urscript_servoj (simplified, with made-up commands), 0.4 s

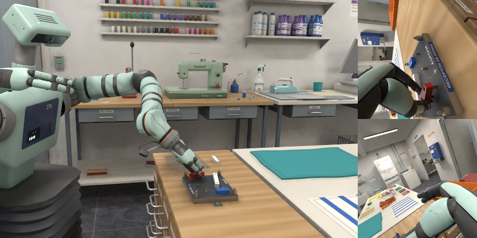R joints -10 71 75 144 -110 73 -99, 350 -309 331, 54 78 -30, 84 -54 10, 81, tips 13 -10 103, 18 89 104, 3 90 105. L joints 109 31 -96 90 69 -78 67, 613 -2 42, 40 46 -80, -75 67 1, 6, tips 13 -25 105, 13 -52 105, 5 -37 60. Torso joints 190. Base. Camera 687 -917 411, -14 97 -22, 99 14 2
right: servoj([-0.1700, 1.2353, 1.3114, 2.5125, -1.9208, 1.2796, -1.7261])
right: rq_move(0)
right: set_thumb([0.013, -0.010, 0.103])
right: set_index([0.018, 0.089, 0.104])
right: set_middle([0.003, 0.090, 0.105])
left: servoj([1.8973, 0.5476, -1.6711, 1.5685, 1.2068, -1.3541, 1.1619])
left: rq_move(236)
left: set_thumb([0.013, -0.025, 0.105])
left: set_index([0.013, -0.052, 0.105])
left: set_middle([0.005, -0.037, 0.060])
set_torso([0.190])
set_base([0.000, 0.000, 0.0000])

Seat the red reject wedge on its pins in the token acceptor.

left: servoj([1.8781, 0.5370, -1.6774, 1.5608, 1.1822, -1.3477, 1.1717])
left: rq_move(255)
left: set_thumb([0.013, -0.029, 0.104])
left: set_index([0.013, -0.050, 0.105])
set_base([0.000, 0.000, -0.0002])
